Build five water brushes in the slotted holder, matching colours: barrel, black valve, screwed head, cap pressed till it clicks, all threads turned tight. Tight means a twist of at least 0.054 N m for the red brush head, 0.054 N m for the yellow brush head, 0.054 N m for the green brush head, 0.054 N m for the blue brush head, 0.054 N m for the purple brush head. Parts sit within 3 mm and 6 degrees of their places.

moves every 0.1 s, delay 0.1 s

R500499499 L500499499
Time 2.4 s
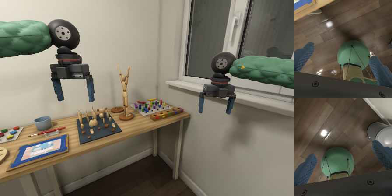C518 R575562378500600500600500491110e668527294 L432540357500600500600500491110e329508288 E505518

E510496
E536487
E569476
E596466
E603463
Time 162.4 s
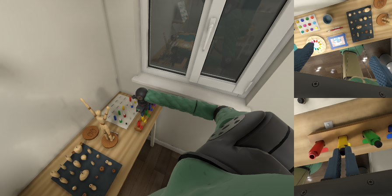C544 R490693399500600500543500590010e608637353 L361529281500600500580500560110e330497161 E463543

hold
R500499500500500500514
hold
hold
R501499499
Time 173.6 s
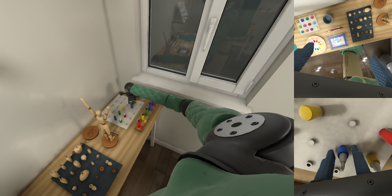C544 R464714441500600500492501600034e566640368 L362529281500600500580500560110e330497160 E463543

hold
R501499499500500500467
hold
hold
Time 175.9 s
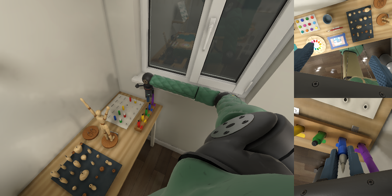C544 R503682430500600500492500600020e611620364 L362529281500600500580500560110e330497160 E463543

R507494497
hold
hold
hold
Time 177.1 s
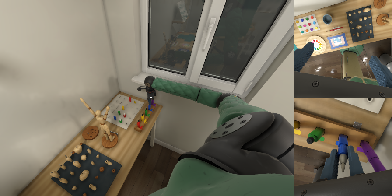C544 R504690429500600500492500600020e611622362 L362529281500600500580500560110e330497160 E463543

R500500498
hold
hold
hold
R501499499
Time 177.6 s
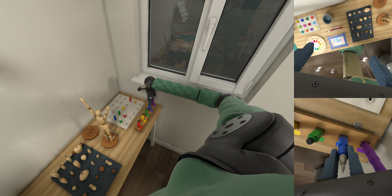C544 R504691429500600500492500600020e611622362 L362529281500600500580500560110e330497160 E463543

R501500500
R501502500
R500503499
hold
hold
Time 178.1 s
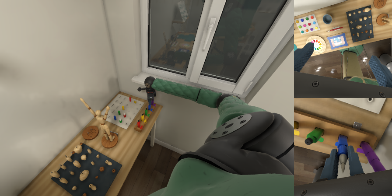C544 R504691430500600500492500600020e611623362 L362529281500600500580500560110e330497160 E463543

R501503499
hold
R501502499
R502499499
R502496499
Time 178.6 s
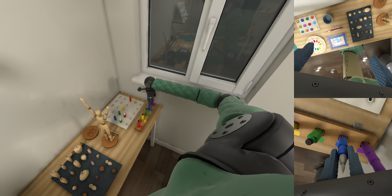C544 R504691430500600500492500600020e611623362 L361529281500600500580500560110e330497161 E463543

R502496499
hold
R501499498
R500501498
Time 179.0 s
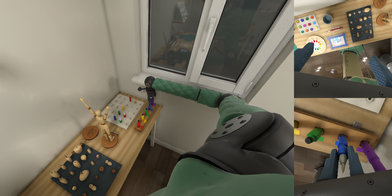C544 R505691429500600500492500600020e611622362 L362529281500600500580500560110e330497160 E463543

R500502499
R500503499
hold
hold
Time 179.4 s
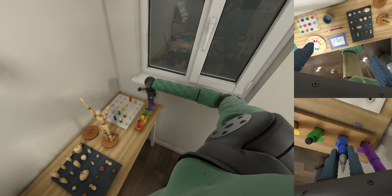C544 R505691430500600500492500600020e611623362 L361529281500600500580500560110e330497161 E463543

hold
R500499499
R499496499
hold
R500496499
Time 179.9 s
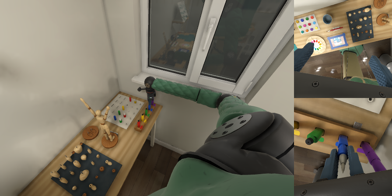C544 R504691429500600500492500600020e611623362 L361529281500600500580500560110e330497160 E463543

R501499499
R501501499
R500503499
R500502499
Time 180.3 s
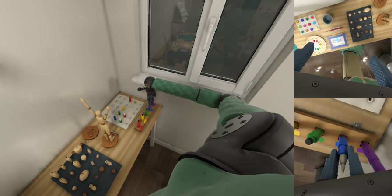C544 R504691430500600500492500600020e611623362 L362529281500600500580500560110e330497160 E463543

R500501499
hold
hold
R501499499500512500500
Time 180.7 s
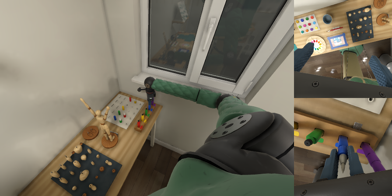C544 R504692430500600500492500600020e611623362 L362529281500600500580500560110e330497160 E463543

R501499499500526500500
R500499499500541500500
R500499499500552500500
R500499499500559500500
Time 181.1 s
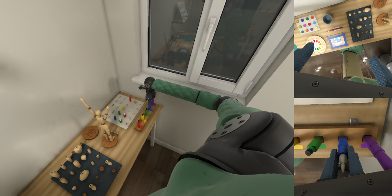C544 R504692430500600499542501591020e609628359 L362529281500600500580500560110e330497160 E463543

R500499499501561500500
R500499499500561500500
R500499499500560500500
R500499499500561500500
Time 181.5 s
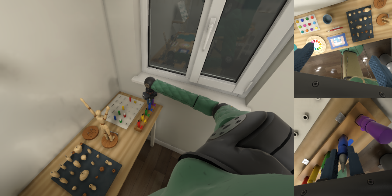C544 R504692430500600499596501526020e606637353 L362529281500600500580500560110e330497160 E463543

R500499499501559500500
R500499499500560500500e479528486
R500499499500560500500
R500499499500560500500
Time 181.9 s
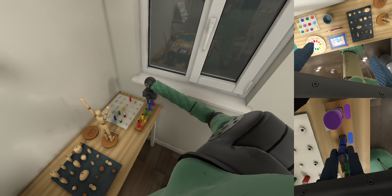C544 R504692430500600499584500445020e599648347 L362529281500600500580500560110e330497160 E463544

R499499499500560500500
R499499499500561500500
R500499499500561499500
R500499499501561500500e461528480
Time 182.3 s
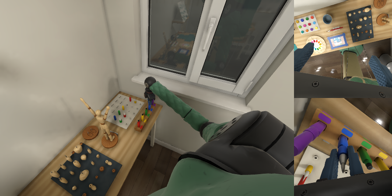C544 R504692430500600499514499401020e587661337 L362529281500600500580500560110e330497161 E463543

R500499499501558500500
R500499499500548500500
R499499499500534499510
R499498500500507500509
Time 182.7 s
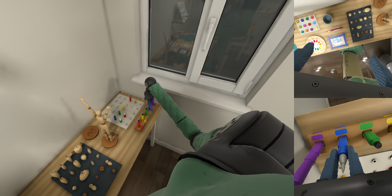C544 R505692430500600500448500415020e575670329 L362529281500600500580500560110e330497161 E463543

R500497500500483500500e510490512
R502497500500461500500
R502498500500448500500
R501499500500443501500e532471527
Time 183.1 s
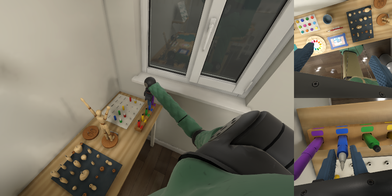C544 R504692429500600500491500400029e584664335 L362529281500600500580500560110e330497161 E463543

R501498500500442501500
R501498500500441500500
R501499499500440500500
R501499499499442501500
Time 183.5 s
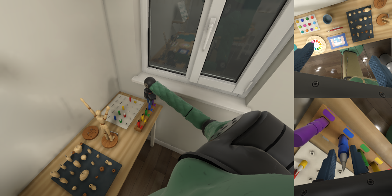C544 R504692430500600500567500425029e596652344 L362529281500600500580500560110e330497160 E463543

R501498499499442501500
R500497500500441501500
R500498499500442500500
R501498499500441500500
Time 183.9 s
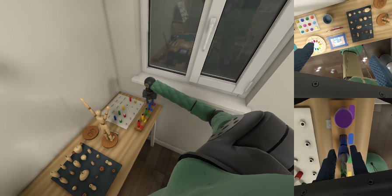C544 R504692430500600500600500499029e604640352 L362529281500600500580500560110e330497160 E463543

R501498499500441500500
R501498499500442501500
R500498499500441501500
R500498499500441500500
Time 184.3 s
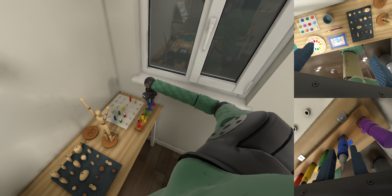C544 R504692429500600500568500573029e609630357 L362529281500600500580500560110e330497160 E463543

R500498499500444500500
R500498499500453500500
R501499499500467500489
R500498499500493500500
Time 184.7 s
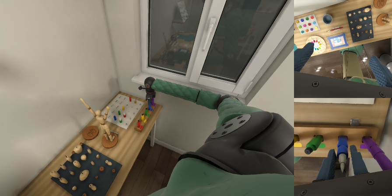C544 R504692430500600500509500600029e611624361 L362529281500600500580500560110e330497160 E463543

R500498499500517500500
R500499499500539500500
R500499499500551500500
R500499498500558500497
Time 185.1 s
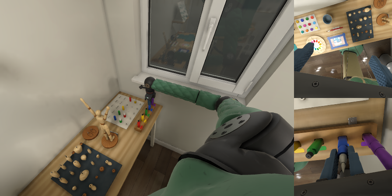C544 R504692430500600500550500586020e609628359 L362529281500600500580500560110e330497160 E463543

R500500499500559500500
R500500499500559500500
R500499499500559500500
R500499498500559500500
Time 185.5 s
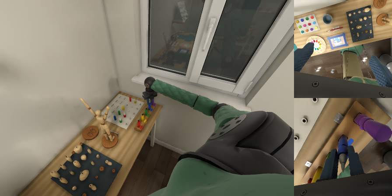C544 R504692430500600500598500521020e606637354 L362529281500600500580500560110e330497160 E463543

R500499499500559500500
R500499499500559500500
R500499499501558500500
R500499499501559500500e475528484
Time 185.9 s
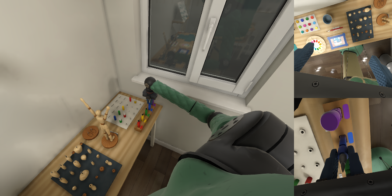C544 R504692430500600500581500442020e599649346 L362529281500600500580500560110e330497160 E463543

R500499499500559500500
R500499499500558500500
R499499499500558500500
R500499499500558500500
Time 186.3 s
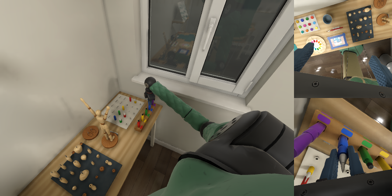C544 R504692430499600500512500401020e588660337 L362529281500600500580500560110e330497161 E463543

R500499499500557500500e460525482
R500499499500546499500
R500499499500533499508
R500498499500507500500
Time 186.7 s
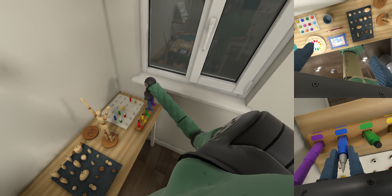C544 R505693430500600500448499415020e576669330 L362529281500600500580500560110e330497161 E463543

R500498500501483500500
R501498500501461500500e525481521
R502498500500449500500
R502498500499442500500
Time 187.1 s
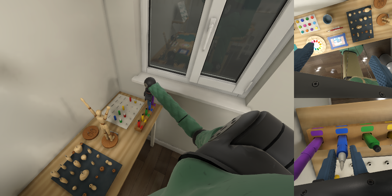C544 R504692430500600500490500401028e585663335 L362529281500600500580500560110e330497161 E463543

R501498500499441501500e528469527
R501499500500442501500
R501499499500442501500
R500499498500441501500
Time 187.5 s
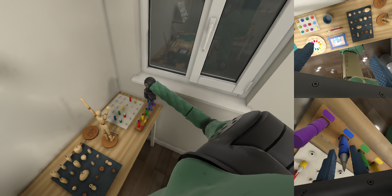C544 R504693430500600500566500425028e597651344 L362529281500600500580500560110e330497160 E463543

R501497499500441501500
R501498500500442500500
R501498499500441500500
R500498499500441500500
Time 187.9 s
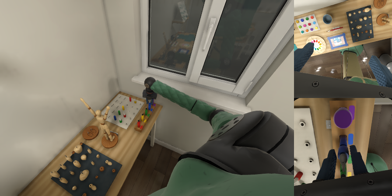C544 R504692430500600500600500498028e605640352 L362529281500600500580500560110e330497160 E463543

R500498499500441501500
R500498499500441500500
R501498499500442500500
R500498499500442500500
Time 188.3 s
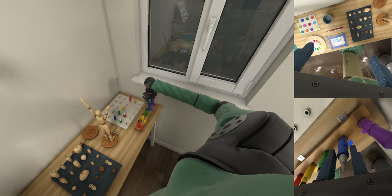C544 R504692430500600500568500573028e609630358 L362529281500600500580500560110e330497160 E463543

R501498499499444500500
R500498499500452500500
R500498499500466500500
R500499499500481500500
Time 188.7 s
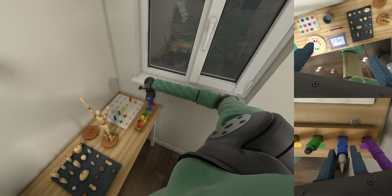C544 R504692429500600500508500600028e610623362 L362529281500600500580500560110e330497160 E463543

hold
hold
hold
R500498498500512500489
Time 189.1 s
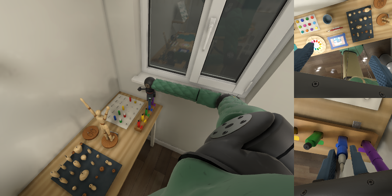C544 R504692430500600500502500600028e611623362 L362529281500600500580500560110e330497160 E463543

R500498499500525500500
R500498499500540500500
R501499499500551500500
R500499499500558500500
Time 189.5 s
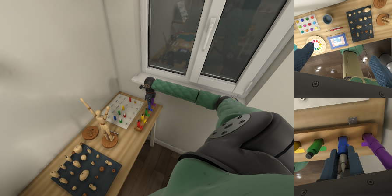C544 R504692430500600499550500586020e609627359 L362529281500600500580500560110e330497160 E463543

R500500499500559500500
R500500499501560500500
R500500498501559500500
R500500498500558500500
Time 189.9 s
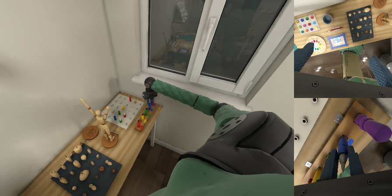C544 R504692430500600500598500521020e606637354 L362529281500600500580500560110e330497160 E463543

R500499499500559500500
R500499499500558500500
R500499499500559500500
R500499499500559500500e475528484
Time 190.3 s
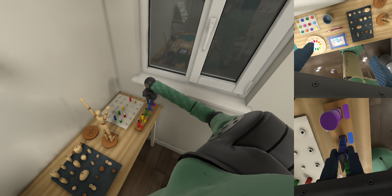C544 R504692430500600500581500441020e600648346 L362529281500600500580500560110e330497160 E463543

R500499499500558500500
R500499499500557500500
R499500499500559500500
R500499499500559500500e462528481
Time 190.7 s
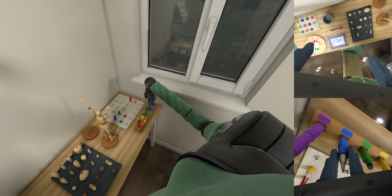C544 R504693430499600500512500401020e589660338 L362529281500600500580500560110e330497161 E463543

R500499499500557499500
R500499499500547499500
R499499499501533500508
R500499499501507500500
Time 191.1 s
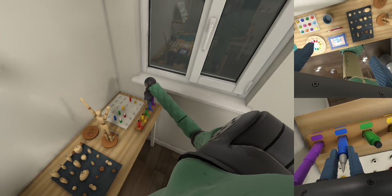C544 R505693430499600500448500415020e577669330 L362529281500600500580500560110e330497161 E463543

R501498499500482500500e511490512
R502498500500461500500
R502498501500448500500
R501499500500442500500e531470527
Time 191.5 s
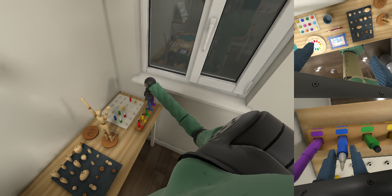C544 R504693430500600500489500401028e585663336 L362529281500600500580500560110e330497161 E463543

R501498500500441500500
R501498499500441501500
R500498499499441501500
R500499499499442501500
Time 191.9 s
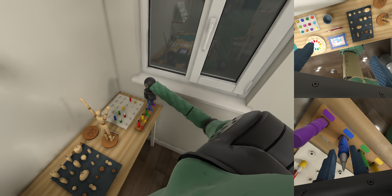C544 R504693429500600500567500426028e598651345 L362529281500600500580500560110e330497160 E463543

R501498500500442501500
R501498499500442500500
R501498499500442500500
R500498499500441501500
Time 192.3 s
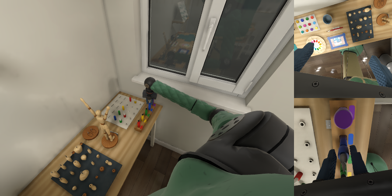C544 R504693430500600500600500499028e605639352 L362529281500600500580500560110e330497160 E463543

R501499499500441501500
R500498499500441500500
R501498499500441500500
R500498499500441500500
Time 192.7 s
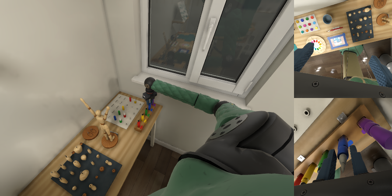C544 R504693430500600500568500573028e609629358 L362529281500600500580500560110e330497160 E463543

R501498499500443500500
R500498499500453500500
R500498499500467501489
R500498499500492501500
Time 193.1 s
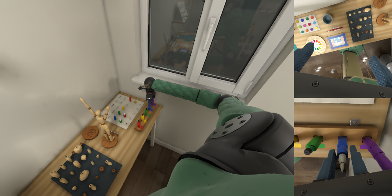C544 R504693430500600500509500600024e611623362 L362529281500600500580500560110e330497160 E463543

R501498499500517500500
R500499498500539500500
R500499499500552500500
R500499499500557500500
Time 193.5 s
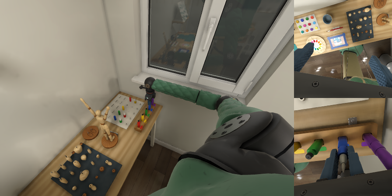C544 R504693430499600500550500586020e610627359 L362529281500600500580500560110e330497160 E463543

R500500498500559500500
R500500498500558500500
R500499498500559500500
R500499499499559500500
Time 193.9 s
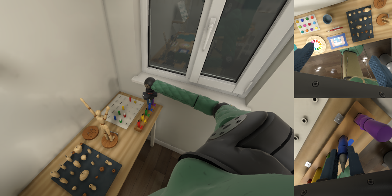C544 R504693430500600500598500521020e606636354 L362529281500600500580500560110e330497160 E463543

R500499499500559500500
R500499499500558500500e480526487
R500499498500559500500
R500499499500559500500
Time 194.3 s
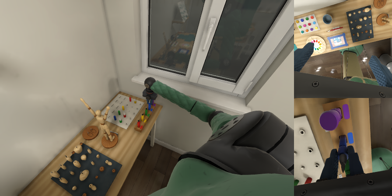C544 R504693430500600500582500442020e601646347 L362529281500600500580500560110e330497160 E463543

R500499499500560500500
R500499499500560500500
R499499499500559500500e466529481
R499499499500558500500
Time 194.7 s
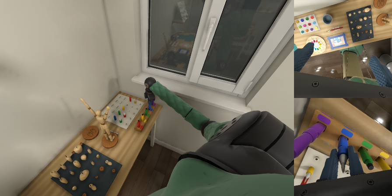C544 R504693430500600499511499401020e590659339 L362529281500600500580500560110e330497161 E463543

R500499499500556500500
R500499499500547500500e466522485
R500499499500533499509
R500498500501507499500
